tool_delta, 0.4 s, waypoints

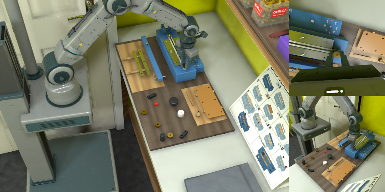R 186 1279 1290, 0 100 0, 56 0 -83, 22. Camera 1383, 0 76 65, 100 0 0

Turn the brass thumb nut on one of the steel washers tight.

R500500501500500513478
